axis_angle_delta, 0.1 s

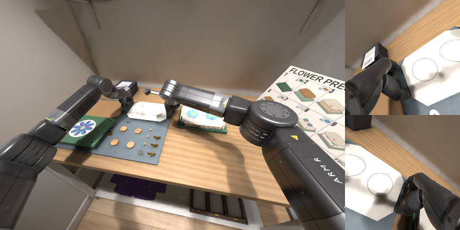R 680 20 25, 2 7 -100, 99 -17 1, 39, tips 15 10 125, 15 84 125, 6 44 74, -10 40 66, -21 39 60. L 721 253 26, 0 -7 -100, -99 17 -1, 39, tips 14 -10 124, 15 -84 126, 6 -44 75, -10 -40 66, -21 -39 60. Base. Head 0 30. Camera 182 2 433, 76 0 -65, 0 -100 0

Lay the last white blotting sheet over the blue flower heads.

right position: 0.0 0.6 0.0; gripper: 3.9; thumb: 0.1 0.0 0.0; index: 0.0 0.0 0.0; middle: 0.0 0.0 0.0; ring: 0.0 0.0 0.0; little: 0.0 0.0 0.0
left position: -0.1 -0.5 -0.1; rotation: -0.97 0.23 -0.07 0.1; gripper: 4.0; thumb: 0.1 0.0 0.0; index: 0.0 0.0 0.0; middle: 0.0 0.0 0.0; ring: 0.0 0.0 0.0; little: 0.0 0.0 0.0
base: 0.0 0.0 0.0
